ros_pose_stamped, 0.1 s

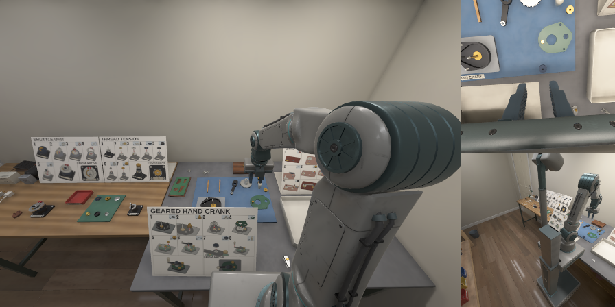R 466 51 275, 8 0 -100, 3 -100 0, 32. Base. Camera 9 152 787, 78 1 -62, 2 -100 0
pose: {position: {x: 0.4659, y: 0.0510, z: 0.2753}, orientation: {x: -0.999, y: -0.014, z: -0.040, w: 0.001}}
gripper: {position: 0.0318}
base: {forward: 0.0000, left: 0.0000, turn_left: 0.000}

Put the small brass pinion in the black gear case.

pose: {position: {x: 0.5087, y: 0.0359, z: 0.2373}, orientation: {x: -0.999, y: -0.016, z: -0.037, w: 0.001}}
base: {forward: -0.0001, left: 0.0000, turn_left: 0.000}
